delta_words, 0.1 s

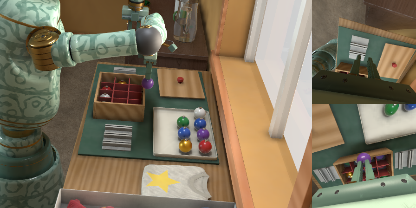R 48 852 1653, 0 100 1, 1 1 -100, 9. L -23 810 1946, 0 100 0, 100 0 1, 20. Base. Camera 1768, 5 51 86, 100 -9 0

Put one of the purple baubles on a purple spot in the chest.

R left 52 down 1 away 21 tipaway 0 close 2 L right 0 B500500500
